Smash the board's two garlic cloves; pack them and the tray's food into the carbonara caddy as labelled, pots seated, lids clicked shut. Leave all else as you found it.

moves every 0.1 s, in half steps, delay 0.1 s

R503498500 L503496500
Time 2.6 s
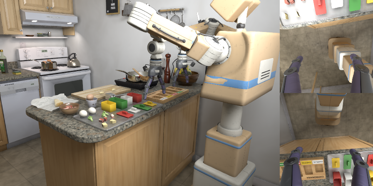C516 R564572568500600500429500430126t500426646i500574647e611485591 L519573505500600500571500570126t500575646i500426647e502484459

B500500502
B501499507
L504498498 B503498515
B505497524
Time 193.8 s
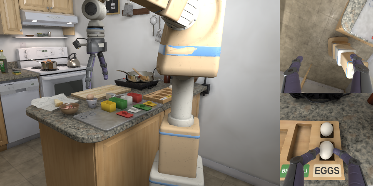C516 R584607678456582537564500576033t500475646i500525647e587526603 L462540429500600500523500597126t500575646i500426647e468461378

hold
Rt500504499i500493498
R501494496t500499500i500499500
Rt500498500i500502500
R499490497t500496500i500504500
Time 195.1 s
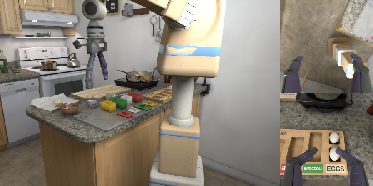C516 R572592670457583536563499578049t500467646i500533646e562538597 L461540429500600500523500597126t500575646i500426647e468461378

R406498442e385508476
R406498442498496499500e385502466
R406498442498494499500e393500458
R405498444e405500447
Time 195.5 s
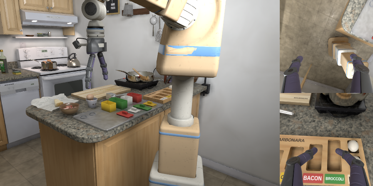C516 R552592658457583534561499579049t500467646i500533646e539539590 L461540429500600500523500597126t500575646i500426647e468461378

R405498444497496501500e418500439
R408496444497496501500
R406496442
R405498444500496500500
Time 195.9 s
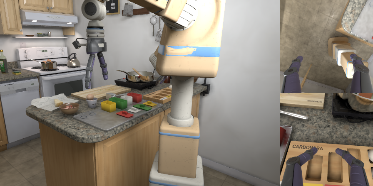C516 R533592647456584532559500581049t500467646i500533646e524539577 L461540429500600500523500597126t500575646i500426647e469461378

R407498445500496500500
R409498445500496500500
R411498446500496500500
R409498445500496500500
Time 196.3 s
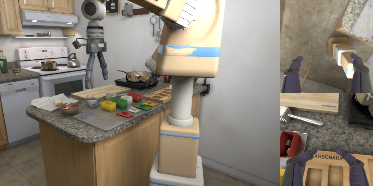C516 R513591636457585531557499582049t500467646i500533646e526546556 L461540429500600500523500597126t500575646i500426647e469461378

R408498446499496502500
R407500441499496502500
R417500438499496502500
R426502427500494500500
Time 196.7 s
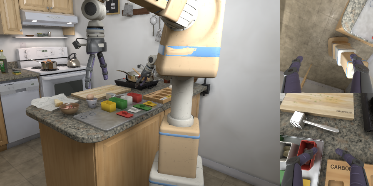C516 R493591624457585529555499584049t500467646i500533646e544553547 L461540429500600500523500597126t500575646i500426647e469461378

R436500417498494499500
R450500407
R468500402500496500500
R481500394500494500500
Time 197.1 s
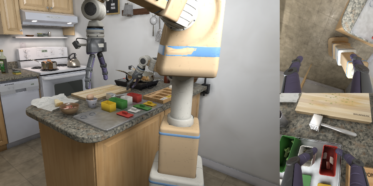C516 R480591606457586527552499585049t500467646i500533646e562555553 L461540429500600500523500597126t500575646i500426647e469461378

R492498395497494501500
R496500393497494501500
R492502395498494499500
R488508404
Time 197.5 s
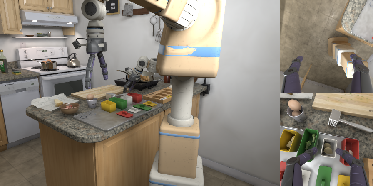C516 R478592583456586525549500587049t500467646i500533646e570551573 L461540429500600500523500597126t500575646i500426647e469461378

R480512428498496499500
R475514451
R482506470498498499500
hold
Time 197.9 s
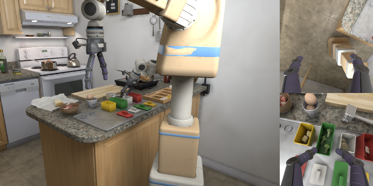C516 R474594570456587524548500588049t500467646i500533646e562547582 L461540429500600500523500597126t500575646i500426647e469461378

hold
hold
R502498501
hold
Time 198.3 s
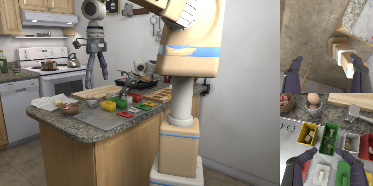C516 R473594569456587523548500588049t500467646i500533646e561548582 L461540429500600500523500597126t500575646i500426647e469461378

B497501495
B487503481
B474507463
B465510450
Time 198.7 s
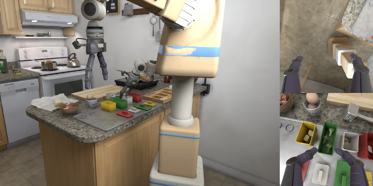C516 R475595570457587524549500587049t500467646i500533646e564548581 L461540430501600500524500597126t500575646i500426647e468461379

B464510448
B471508458
B482505474
hold
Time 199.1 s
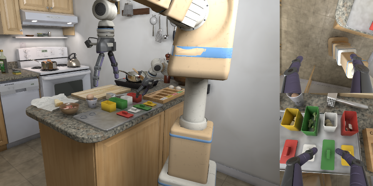C516 R505594571460587530561500579049t500467646i500533646e593548568 L470540435500600500539500592126t500575646i500426647e467461385

hold
hold
hold
hold
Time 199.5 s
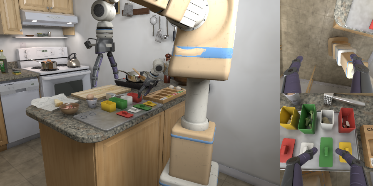C516 R503595572461587531562500578049t500467646i500533646e593548569 L468540436501600500539500592126t500575646i500426647e467461384

hold
hold
hold
hold
